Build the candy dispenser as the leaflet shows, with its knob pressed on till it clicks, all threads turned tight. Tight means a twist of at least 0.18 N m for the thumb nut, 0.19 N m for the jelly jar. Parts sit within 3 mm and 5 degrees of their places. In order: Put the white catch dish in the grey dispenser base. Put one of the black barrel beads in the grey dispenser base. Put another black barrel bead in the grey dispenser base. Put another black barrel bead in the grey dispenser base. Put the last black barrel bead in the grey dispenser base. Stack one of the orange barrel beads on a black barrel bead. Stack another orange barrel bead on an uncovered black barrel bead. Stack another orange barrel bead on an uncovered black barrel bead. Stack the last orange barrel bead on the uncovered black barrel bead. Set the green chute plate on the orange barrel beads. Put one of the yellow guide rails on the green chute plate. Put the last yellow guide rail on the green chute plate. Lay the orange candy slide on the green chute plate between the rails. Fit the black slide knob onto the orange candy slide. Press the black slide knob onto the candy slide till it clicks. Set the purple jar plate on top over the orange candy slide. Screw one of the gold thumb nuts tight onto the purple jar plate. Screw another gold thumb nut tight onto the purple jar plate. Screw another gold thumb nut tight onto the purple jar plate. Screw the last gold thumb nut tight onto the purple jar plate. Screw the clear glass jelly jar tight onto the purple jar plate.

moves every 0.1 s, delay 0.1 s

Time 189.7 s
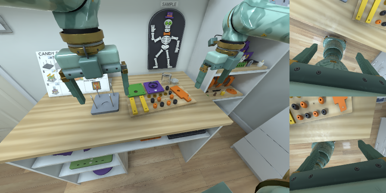C541 R568558336500600501595499530110e620515286 L471546304500600500596500529110e411492263 E482542

hold
B500500503
B501499512
B501498525
R499499500 L499500500 B502496538
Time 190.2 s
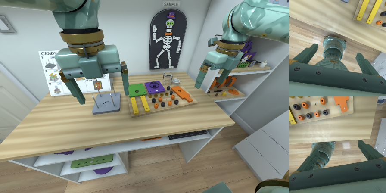C541 R568558336500600501595499530110e619516286 L471546304500600500596500529110e411492263 E482542

B503495549
B503494559
B503494568
B504493575
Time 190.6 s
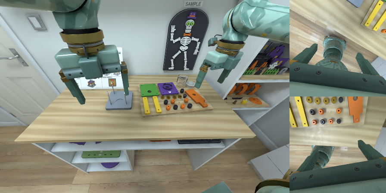C541 R568558336500600501595499530110e621515283 L471546304500600500596500529110e412492265 E482542

B505493579
R500500500 B505493581
B504493580
B504493579
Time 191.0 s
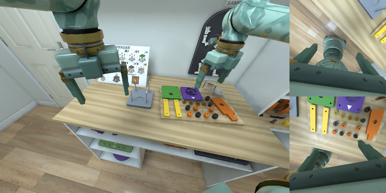C542 R568558336500600501595499530110e619515286 L471546304500600500596500529110e411492263 E482542

B504493574
B504494567
B503495560
B503496549
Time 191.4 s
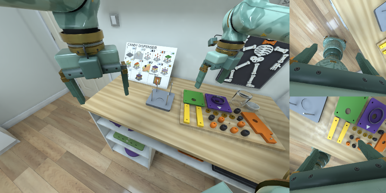C542 R568558336501600501595499530110e619515286 L471546304500600500596500529110e411492263 E482542

B502496539
B501497526
B500499513
hold
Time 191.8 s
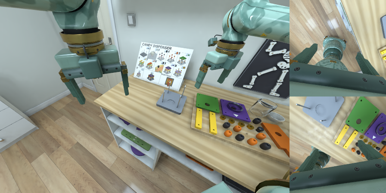C542 R568558336501600501595499530110e619515286 L471546304500600500596500529110e411492263 E482542

hold
hold
hold
E488497
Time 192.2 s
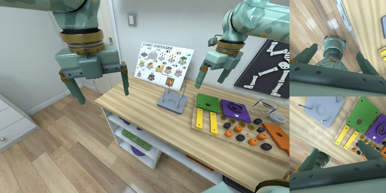C541 R568558336500600501595499530110e619515286 L471546304500600500596500529110e411492263 E482542

E463491
E428483
E397476
E380472
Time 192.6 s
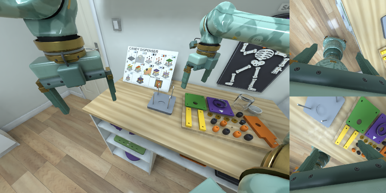C538 R543559348500600501586499551110e604517312 L455547295500600500587500550110e406493242 E469539

E380471
E399476
E432484
hold
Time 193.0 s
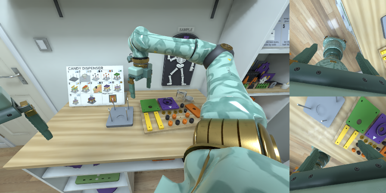C532 R487561354500600501556499583110e558519348 L431549269500600500556500583110e410495199 E443532

hold
hold
hold
hold
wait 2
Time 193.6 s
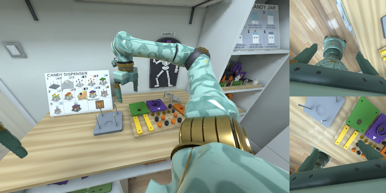C532 R481561354500600501551499586110e551519351 L429550265500600500552500585110e411495195 E440532

Re499505502
Re498511504
Re497514505
Re497512504
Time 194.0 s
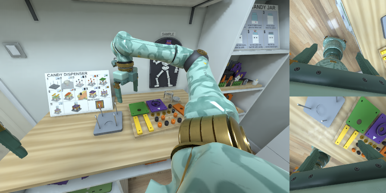C532 R481561354500600501552499586110e551523352 L429550265500600500552500585110e411496195 E440532

R500500499e497512504
Re497509503
hold
hold
